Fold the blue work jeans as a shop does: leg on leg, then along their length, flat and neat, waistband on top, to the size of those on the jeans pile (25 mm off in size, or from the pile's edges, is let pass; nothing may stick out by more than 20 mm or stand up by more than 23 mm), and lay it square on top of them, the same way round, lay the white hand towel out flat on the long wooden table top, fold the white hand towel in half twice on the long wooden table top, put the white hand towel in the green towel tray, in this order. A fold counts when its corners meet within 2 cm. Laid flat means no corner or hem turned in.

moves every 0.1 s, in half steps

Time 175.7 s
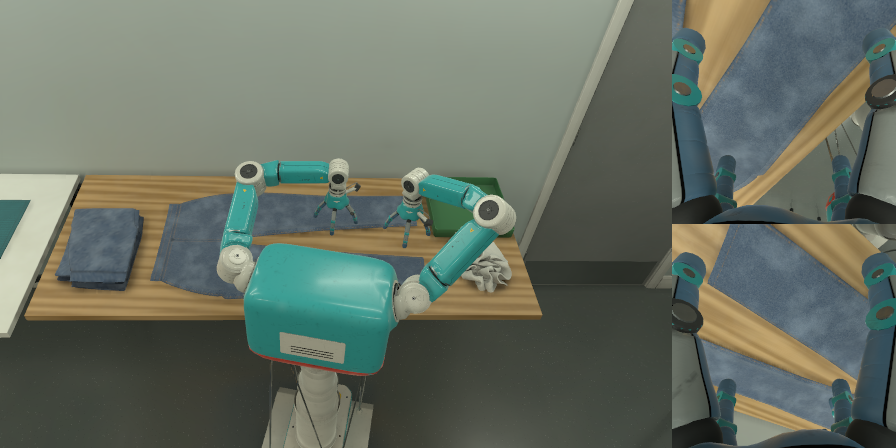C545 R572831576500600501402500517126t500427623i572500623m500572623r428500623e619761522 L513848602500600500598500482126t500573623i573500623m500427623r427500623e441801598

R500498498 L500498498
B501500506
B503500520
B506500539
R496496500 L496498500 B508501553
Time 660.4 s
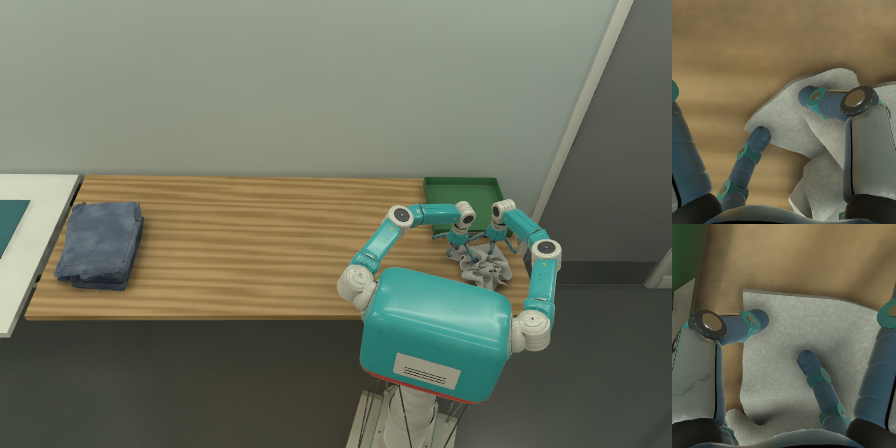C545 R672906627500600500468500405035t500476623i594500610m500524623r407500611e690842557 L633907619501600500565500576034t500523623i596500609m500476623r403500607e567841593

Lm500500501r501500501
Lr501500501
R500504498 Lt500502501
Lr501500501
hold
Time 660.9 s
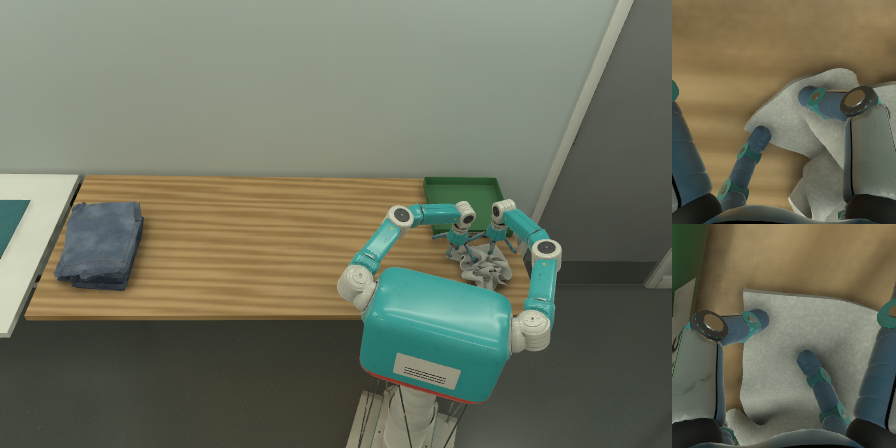C545 R672906627500600501468501405035t500476623i594500610m500524623r407500611e690842557 L633907619501600500565500576034t500523623i596500609m500476623r403500608e567841593

Lm500499501r502500501
Rm500501501 Lt500503501
Rt500504499i502500498m500497499r497500498 Lt500498500m500505499
Rt500509497i500500499m500489496r499500499 Lt500492497i497500503m500511495r502500502
R500506498t500514494i497500502m500482492r502500502 Lt500488495i495500504m500517492r503500502
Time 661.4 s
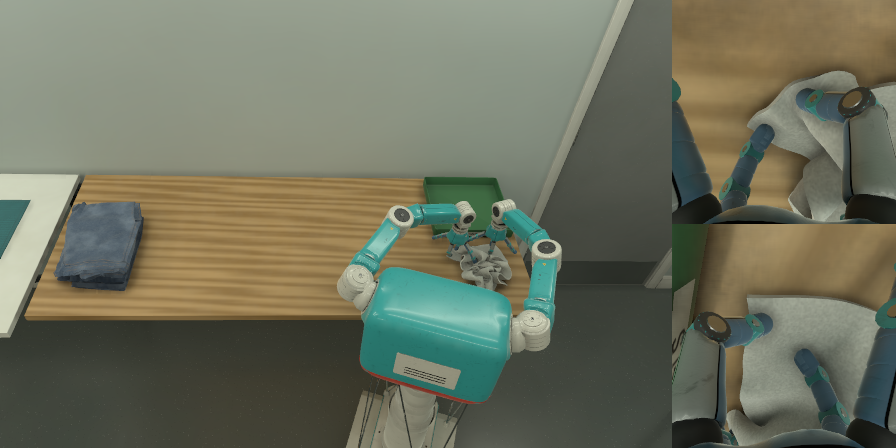C545 R672906627500600500468501405028t500480622i593500611m500521622r406500610e690842557 L633907620501600500565500576027t500521622i596500609m500480622r405500609e567841593

Ri495500504m500484493r505500504 L498504498t500491496i495500504m500513495r505500504
R498502498t500504499i496500503m500493498r505500504 Lt500497499i495500504m500504499r505500504
Rt500499502i497500502m500502502r505500504 L498500498t500502502i495500504m500498503r505500504
R498500498t500497503m500505504r505500504 L498502498i494500504m500495503r505500504
R498502498i502500499m500505504 Lt500503502i496500503m500495503r505500503
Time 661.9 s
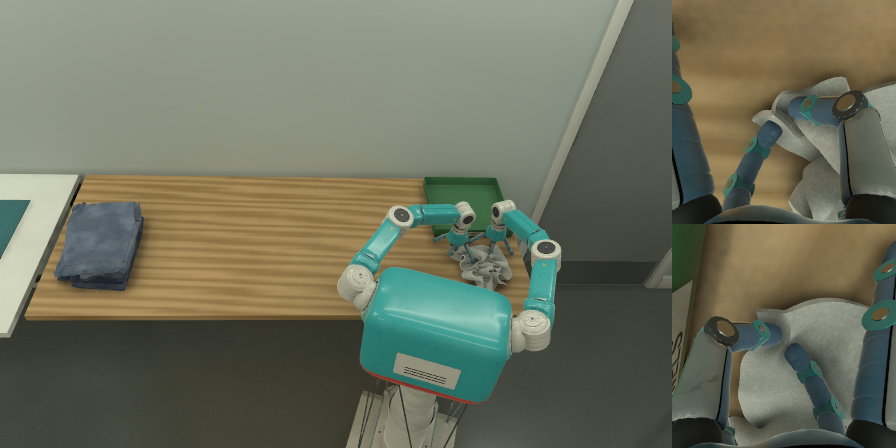C545 R672907627500600500468500405009t500489620i584500618m500511619r412500616e690842557 L633908619501600500565500576012t500514620i587500616m500488619r410500613e567842593

R498504498t500497502i505500497m500504503r500500499 L498504498t500502502i499500501r504500503
Rt500498503i506500495r497500498 Lt500503502m500496502r502500502
R500506498t500497503i506500496m500504503r495500496 Lt500503502i503500497m500496502r500500501
Rm500505503 Li506500496r499500500
Rt500495502i503500498 Li506500495m500496502r499500499
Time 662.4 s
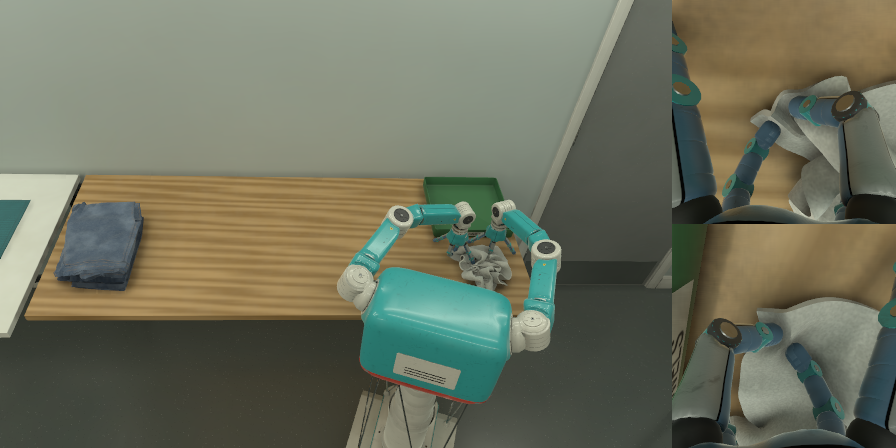C545 R672907627500600501468501405009t500489620i591500613m500511620r412500615e690842557 L633908619501600500565500576014t500514621i588500615m500487620r410500614e567842593

R500506498t500493503i503500497m500507503 Lt500505502i507500495m500495502r497500497
Rt500491503i504500496m500508503 Lt500506503i506500495m500493503r494500495
Rt500491503m500509503r492500493 Li506500495r492500493
Rt500490503i503500497m500510503 Lt500507503m500493503
R500506500t500490503m500510504 Lt500508503m500492503r496500496
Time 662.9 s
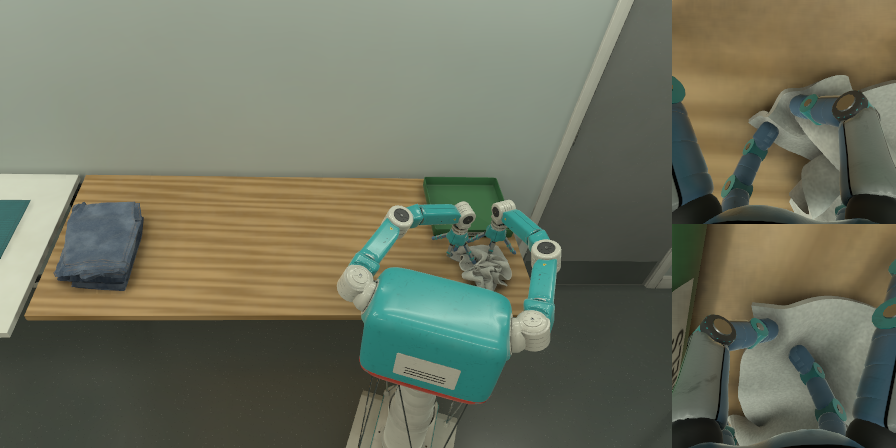C545 R672907627500600501468501405018t500484621i591500613m500515621r408500612e690842557 L633908619501600500565500576018t500516621i596500609m500484621r406500610e567842593

Rt500493503m500508504 Lt500502501m500499501r498500498
R500506498t500500501i505500496m500501501r497500497 Lt500497499i499500501m500505498r500500499
R500506498t500507498i503500497m500491497r499500499 L500504500t500492497i496500504m500512495r502500502
Rt500512495i499500500m500484492r502500501 Lt500489495i493500505m500516492r504500503
R500504498t500518490i496500503m500476485r503500502 Lt500486492i494500505m500521487r504500503
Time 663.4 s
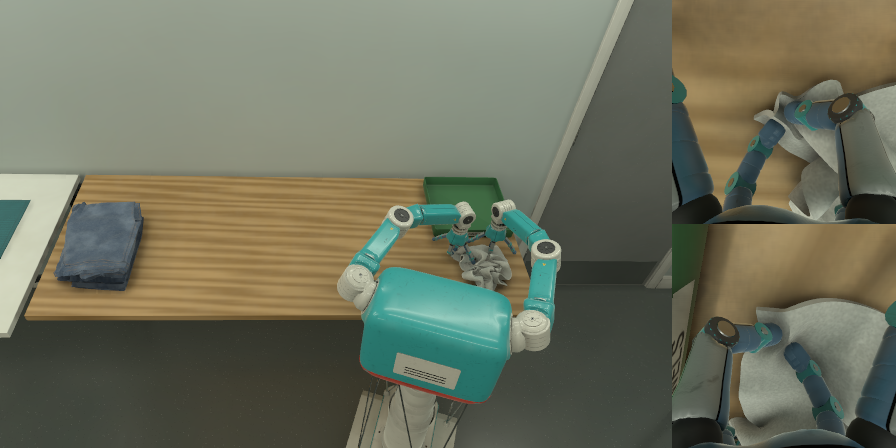C545 R672907627500600500468500405003t500491619i592500612m500507618r410500614e690842557 L633908620500600500565500576003t500509618i591500613m500492618r409500613e567842593

Rt500514492i495500504m500481487r504500503 L498502498t500488493i495500504r505500504
R500500498t500509496i494500504m500488493r502500502 L498502498t500491496i494500504m500513492r505500504
R500502498t500506498i494500504m500492496r501500501 Lt500494498m500510495r506500504
R500504498t500503499i494500504m500495498 L500504498t500496499i496500503m500507497r505500503
Rt500502500i494500503m500497500r501500501 Lt500498500i495500503m500504499
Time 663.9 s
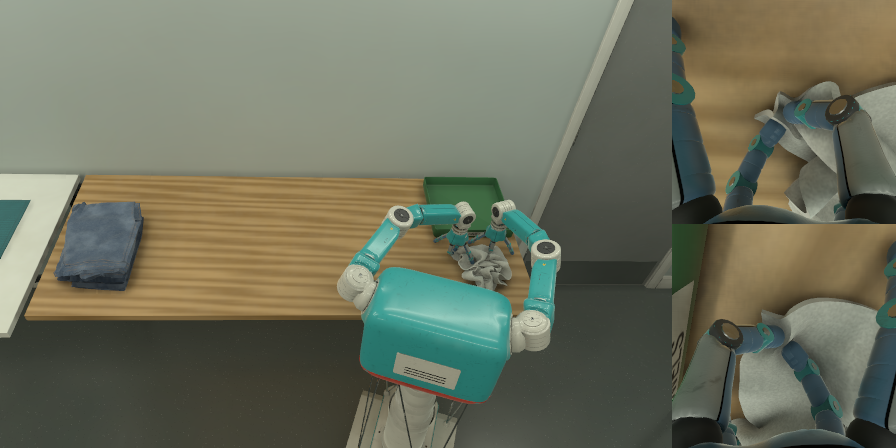C545 R672907627500600501468501405003t500491620i584500618m500507618r414500617e690842557 L633908620501600500565500576002t500509619i585500618m500493619r413500616e567842593

Rt500500501i494500503m500500501 Lt500499500m500502500r505500503
Rt500499501m500501502r500500499 Lt500501501i499500500m500500501r506500503
R500506498t500499501i499500500r498500499 Lt500501501i503500498m500499501r504500502
Rt500498502i502500499m500502502 Lt500503502i509500494m500497502r497500498
Rt500502500i505500498m500497499r500500499 L498504498t500502502i514500490m500498502r489500492
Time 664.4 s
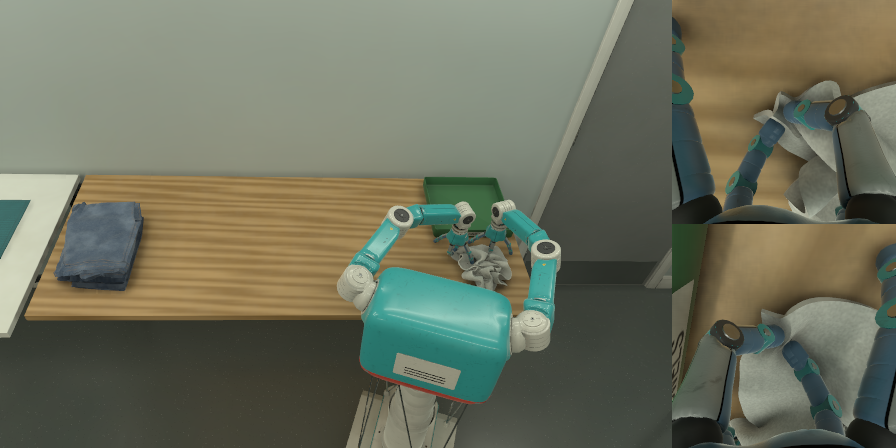C545 R672907627500600501468501405003t500491620i580500619m500508620r413500616e690842557 L633908619501600500565500576004t500509620i586500616m500491620r414500616e567842593

R500506498t500507496i503500499m500489494r500500499 Lt500496498i508500494m500508496r493500495
Rt500509495i498500501m500487492r502500501 Lt500489494i499500500m500517490r501500500
Rr506500503 Lt500488493i495500504m500518488r505500504
R500504498t500515490m500479485r505500503 Lt500481487i495500504m500526479r506500504
Rt500520485i497500501m500472477r506500503 Lt500479485i494500504m500528476r506500504
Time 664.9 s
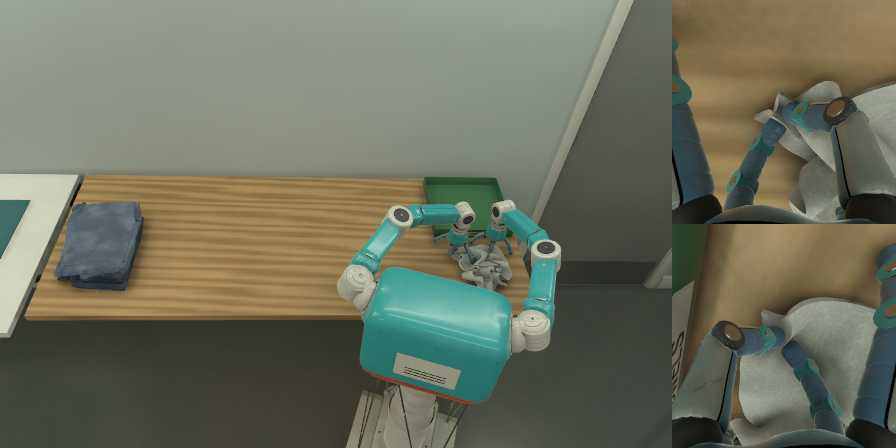C545 R672907627500600501468501405001t500492620i580500620m500507619r419500619e690842557 L633908619501600500565500576001t500508620i588500615m500493619r413500616e567842593

Rt500523481i497500502m500469471r505500502 Lt500477481m500531470r506500504
Rt500524481m500469470r504500502 Lt500477481i495500503m500532469r506500503
Ri498500501r503500502 Li494500503r506500503
R500506498 Lt500477481r506500503
Rt500524480 Li495500502r506500503
Ri499500500 Li495500502
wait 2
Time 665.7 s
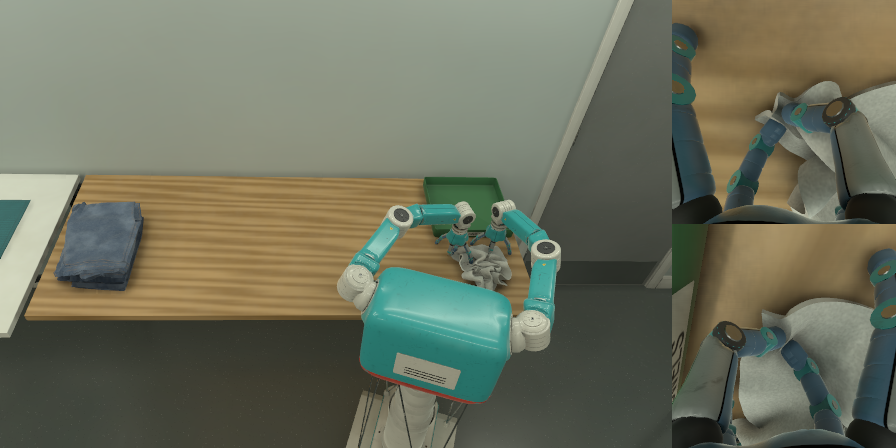C545 R672907627500600501468501405001t500493620i575500622m500507619r424500622e690842557 L633908619501600500565500576001t500507620i577500621m500493619r418500618e567842593

R500502496 L500500498
R500496496 L500496498
R500490496 L500490498
R500480496 L498480498502500502500
R500470496 L498472496r504500502
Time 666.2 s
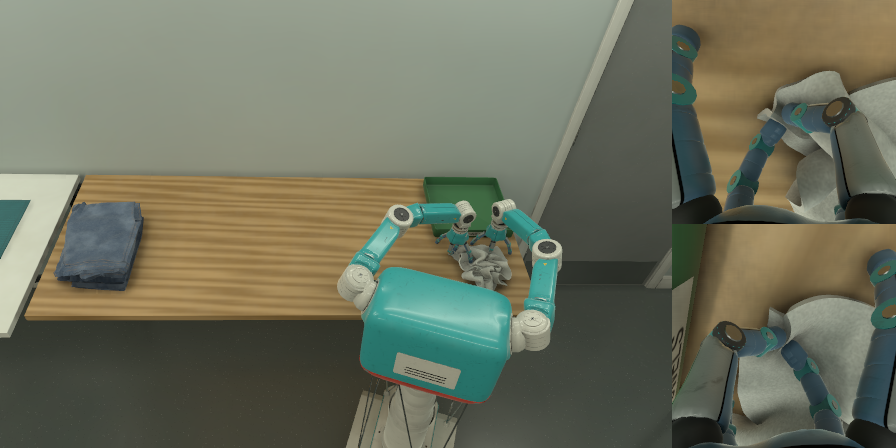C545 R672905626500600500468500405001t500493620i575500622m500507619r424500622e690841557 L633906619500600500565500576001t500507620i575500622m500493619r421500620e567840593

R499464494 L498466496r503500502
R499464492498504502500 L495462494500508500500
R499462490498506502500 L493462495500518502500
R499462490500510500500 L491460493500522500500
R499462486500510498500 L489460491500524500500r501500500
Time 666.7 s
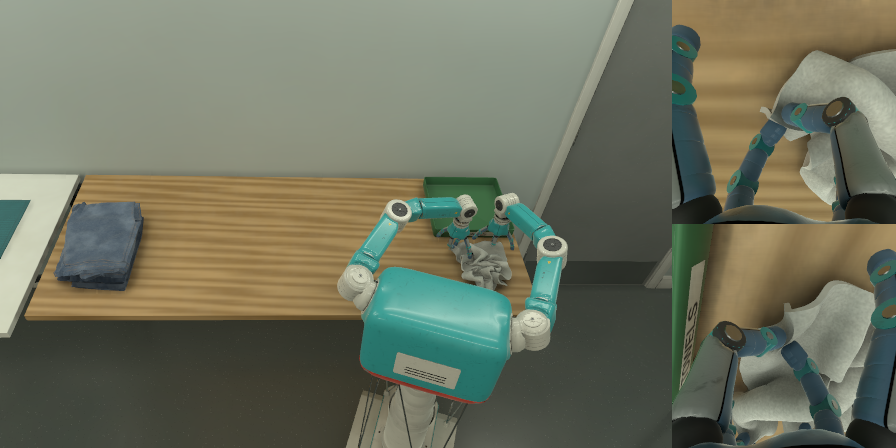C545 R671896625500600500464500407001t500493620i575500622m500507619r424500622e693835555 L632897618500600501573500569000t500507620i575500622m500493619r424500622e564835594

R498464484500510500500 L485460493500526500500
R498462484500512500500 L483458492498526500500
R498462482500512500500 L483458492500524500500
R498460480500510500500 L483458492500524500500
R498460480500512500500 L485458492500526500500
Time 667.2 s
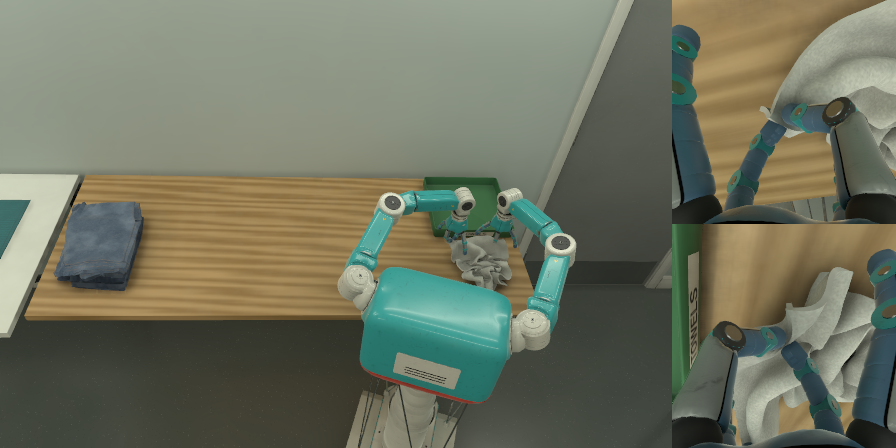C545 R671886620500600500455500411000t500493620i575500622m500507619r424500622e697829552 L627887617500600500586500550000t500507620i575500622m500493619r425500622e558829596

R498462480500514500500 L487458491500526500500m500532469
R496462480500514500500 L485460492500526500500
R498460480500514500500 L485460492500528500500
R496460478498514500500 L487460491500528500500
R496460476500514500500 L487460491500526500500
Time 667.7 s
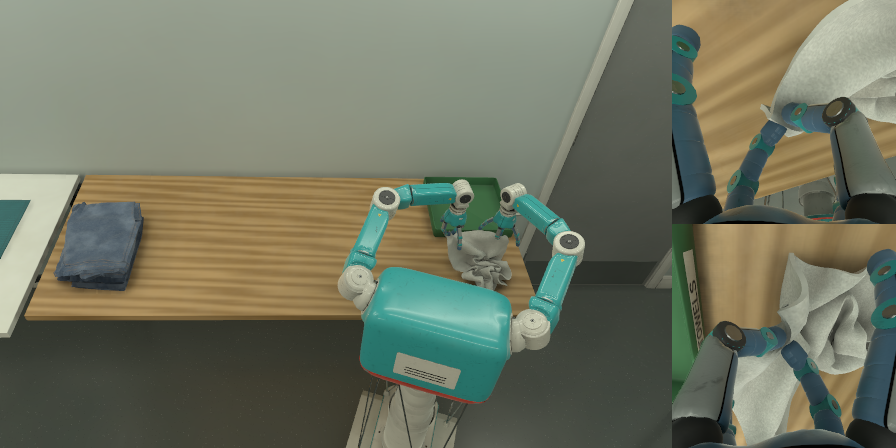C545 R670877615500600499444499417000t500493620i575500622m500507619r424500622e700823549 L624876615500600501596500527000t500507620i575500622m500494619r425500622e554823596

R496462476500512500500 L485462492498526502500
R496462478500512500500 L487464491498524502500
R496468480500512500500 L491468493500520500500
R498474482500510500500 L491474493500516500500
R497480486 L493480495500512500500
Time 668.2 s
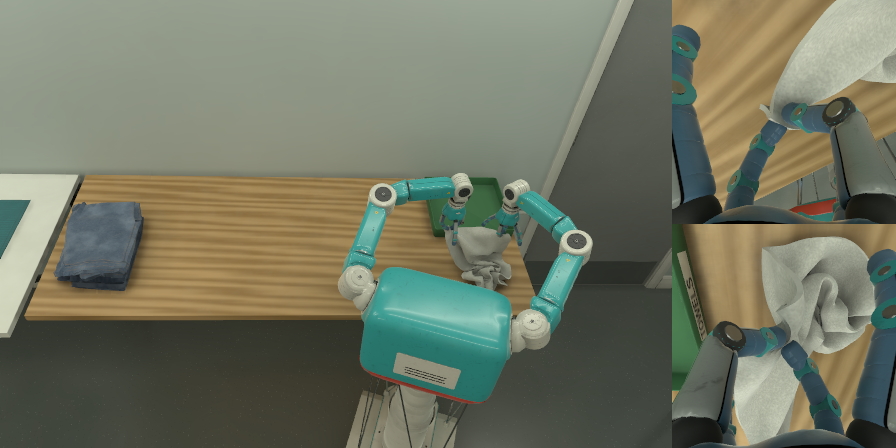C545 R669868610500600500435500424000t500493620i575500622m500507619r424500622e703818545 L621868613499600500600501507000t500507620i575500622m500494619r425500622e551819596

R497486492500504500500 L496486496500508500500
R500492496
L498496498500502500500
R500496498
hold
